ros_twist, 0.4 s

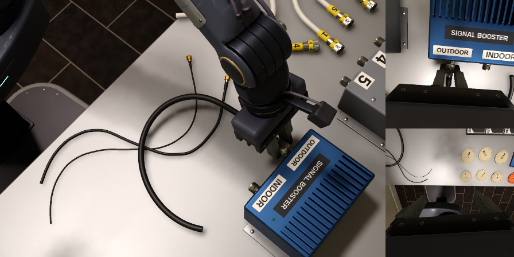R 375 -177 303, 0 0 -100, 0 -100 0, 110. L 651 228 45, 26 -4 -96, -10 -100 1, 19. Camera 754 -34 780, -29 26 -92, 81 58 -9

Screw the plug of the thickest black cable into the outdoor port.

right_twist: {linear: {x: 0.000, y: -0.001, z: 0.000}, angular: {x: 0.00, y: 0.00, z: 0.00}}
right_gripper: {position: 0.110}
left_twist: {linear: {x: 0.000, y: -0.003, z: 0.000}, angular: {x: 1.04, y: -0.10, z: 0.00}}
left_gripper: {position: 0.000}
